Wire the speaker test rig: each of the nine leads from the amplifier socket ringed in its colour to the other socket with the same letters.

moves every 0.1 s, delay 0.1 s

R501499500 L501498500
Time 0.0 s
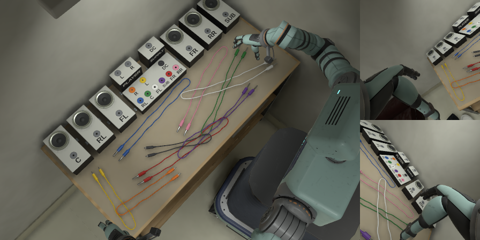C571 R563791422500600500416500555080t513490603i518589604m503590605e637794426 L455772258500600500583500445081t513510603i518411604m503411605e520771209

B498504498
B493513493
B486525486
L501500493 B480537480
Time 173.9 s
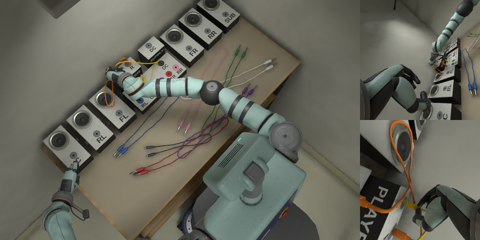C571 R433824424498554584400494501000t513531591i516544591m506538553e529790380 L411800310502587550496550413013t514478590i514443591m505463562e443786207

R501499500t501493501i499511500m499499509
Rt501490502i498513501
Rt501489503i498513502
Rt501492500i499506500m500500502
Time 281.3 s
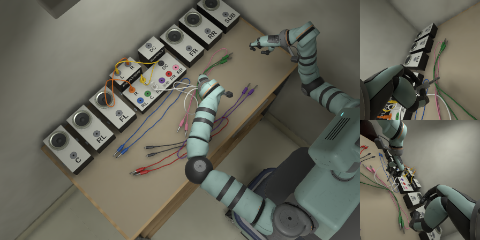C571 R575800428475597505406474522012t514522590i514557592m506536562e637827403 L520827400489599498522500402003t515472590i515452592m506462552e515777306

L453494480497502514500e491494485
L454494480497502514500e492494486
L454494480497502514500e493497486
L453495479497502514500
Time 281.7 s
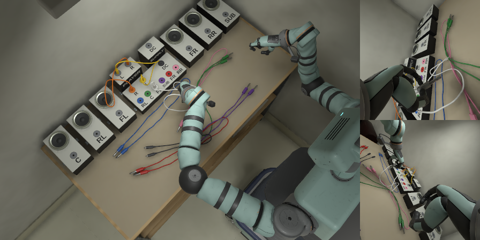C571 R575800428475597505406474522012t514522590i514557592m506536562e637827403 L498825391469595494518500402004t515473590i519452592m506462552e511775298

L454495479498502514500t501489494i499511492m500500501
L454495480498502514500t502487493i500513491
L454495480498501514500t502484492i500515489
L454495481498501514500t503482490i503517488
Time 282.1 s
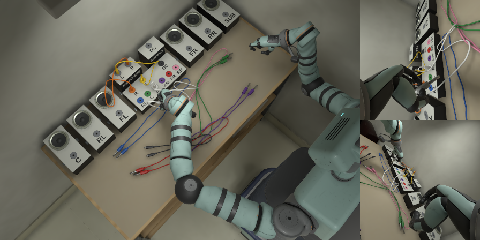C571 R575800428475597505406474522012t514522590i514557592m506536562e637827403 L476823382449586492515500401004t515473590i516452592m506462553e507774290

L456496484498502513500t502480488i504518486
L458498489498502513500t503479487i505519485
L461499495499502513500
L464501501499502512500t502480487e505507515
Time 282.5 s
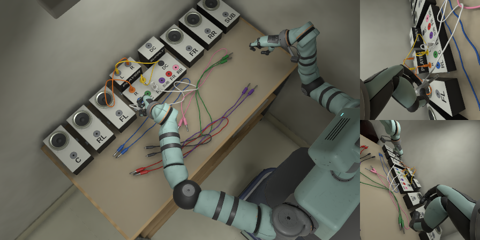C571 R575800428475597506406474522012t514522590i514557592m506536562e637827403 L456822376433574491513500401003t516472590i515452592m506462553e506776286

L466502505499502511500
L468502507500501511500
L472505507500501509500
L479507505500501507500
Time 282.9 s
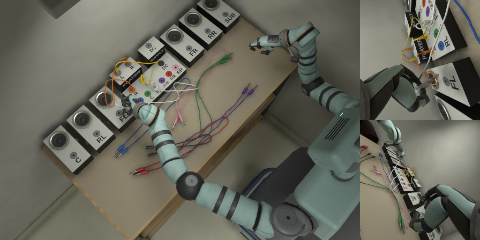C571 R575800428475597505406474522012t514522590i514557592m506536562e637827403 L440824378422562492510500401003t516472590i515452592m506462553e509780293

L488508502500501505500
L495509500500500503500
L500507499
L503503499t502478486i505521484
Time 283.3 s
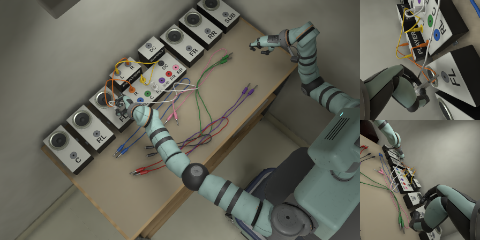C571 R575800428475597505406474522012t514522590i514557592m506536562e637827403 L434828380419557492510500400003t516472590i515452592m506462553e513785302

hold
L503499498
hold
hold
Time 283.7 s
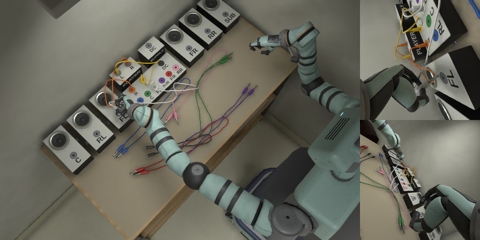C571 R575800428475597505406474522012t514522590i514557592m506536562e637827403 L434829380418557492510500400003t516472590i515452592m506462553e514786303

hold
hold
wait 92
L503498497500500501500
L503499497499500504500
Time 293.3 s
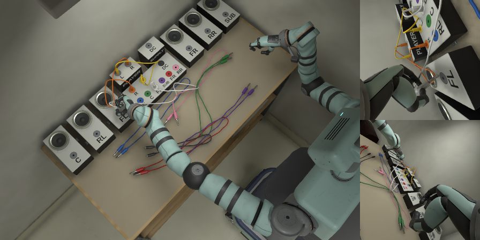C571 R575800428475597505406474522012t514522590i514557592m506536562e637827403 L434829380418557492510500400003t516472590i515452592m506462553e514786303

L502500498499500507500
L502501498498500512500
L502502499497500514500
L501501499497500513500
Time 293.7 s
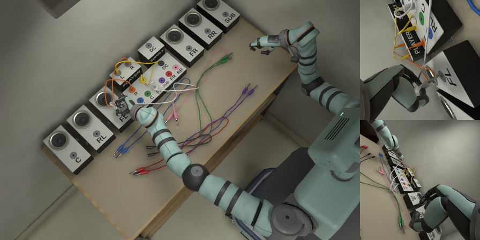C571 R575800428475597505406474522012t514522590i514557592m506536562e637827403 L433829380411545491510498400003t516472590i515452592m506462553e514788302

L502500498498500510500
L502499498
L502498498500500502500
hold
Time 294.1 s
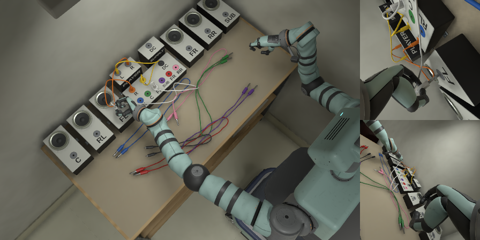C571 R575800428475597505406474522012t514522590i514557592m506536562e637827403 L433830380407535490510497401003t516472590i515452592m506462553e514791302

hold
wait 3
L503497498
hold
hold
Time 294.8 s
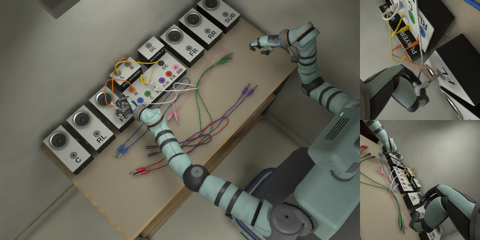C571 R575800428475597505406474522012t514522590i514557592m506536562e637827403 L434829380407534490510497401003t516472590i515452592m506462553e514791302

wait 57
L503499498500500503500
L504500498499500505500
L504502498499500505500
L504503498500500504500
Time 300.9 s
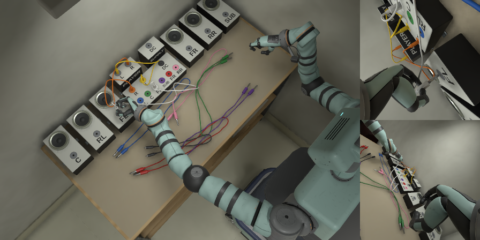C571 R575800428475597505406474522012t514522590i514557592m506536562e637827403 L434830380405530489510497401003t516472590i515452592m506462553e514792301

L503502498500500502500
L502502498
hold
hold
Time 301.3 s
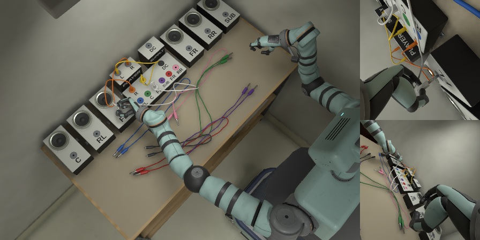C571 R575800428475597506406474522012t514522590i514557592m506536562e637827403 L435831380404527489510497401003t515471590i515452592m506462553e515793301

hold
hold
hold
hold
